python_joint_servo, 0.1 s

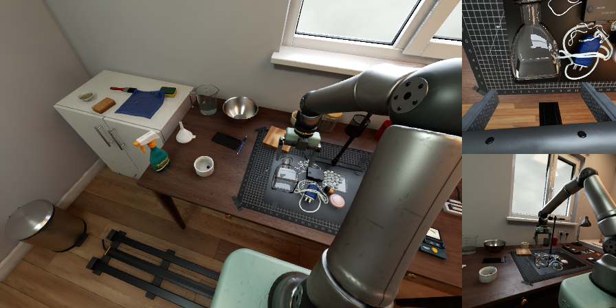R joints 7 30 20 106 -9 61 13, 477 74 178, -25 -2 -97, 7 -100 0, 110. Torso joints 504. Camera 4 173 754, 58 19 -79, 31 -95 0
arm.servo_j([0.118, 0.519, 0.351, 1.842, -0.155, 1.070, 0.235])
arm.gripper.move(0.110)
torso.move(0.504)

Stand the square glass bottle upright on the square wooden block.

arm.servo_j([0.113, 0.554, 0.347, 1.817, -0.156, 1.089, 0.234])
